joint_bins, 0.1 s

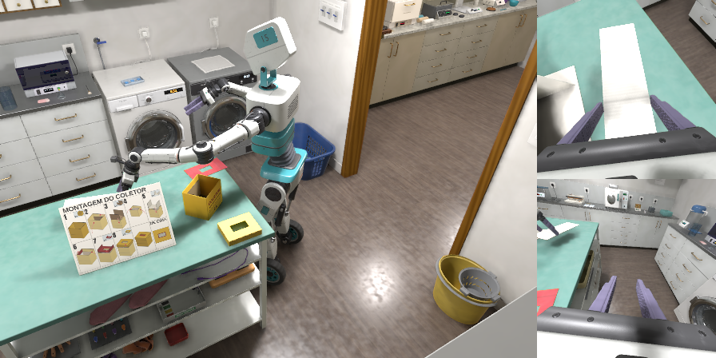R joints 51 27 -47 114 -142 66 25, 572 7 215, 67 56 -49, 64 -77 0, 46. L joints 79 69 -82 54 -102 58 21, 566 690 95, 41 27 -87, 54 -84 -1, 108. Torso joints 390. Base. Camera -617 1814 1348, 28 -74 -61, -93 -36 1

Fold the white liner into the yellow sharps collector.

128 128 128 128 128 128 128 91 133 135 131 144 130 136 122 202 128 128 128 128
